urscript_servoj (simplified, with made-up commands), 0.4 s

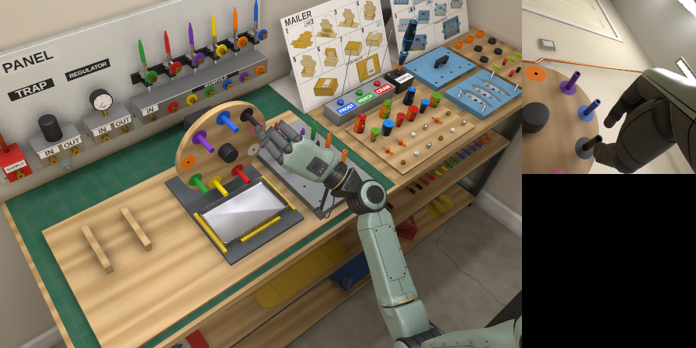R joints 95 12 108 96 -42 -124, 203 -628 1060, 26 -96 3, 68 21 70, 14, tips 19 33 148, 21 79 150, 8 52 89, -13 49 80. Torso joints 513. Base. Camera 517 27 1732, -28 -61 -74, -92 39 3
servoj([1.6495, 0.2179, 1.8934, 1.6817, -0.7388, -2.1729])
rq_move(225)
set_thumb([0.019, 0.033, 0.148])
set_index([0.021, 0.079, 0.150])
set_middle([0.008, 0.052, 0.089])
set_ring([-0.013, 0.049, 0.080])
set_torso([0.513])
set_base([0.000, 0.000, 0.0000])

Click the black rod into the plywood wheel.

servoj([1.6510, 0.2218, 1.8847, 1.6874, -0.7407, -2.1796])
rq_move(245)
set_thumb([0.019, 0.038, 0.148])
set_index([0.021, 0.072, 0.150])
set_ring([-0.013, 0.049, 0.079])
set_base([0.000, 0.000, 0.0003])
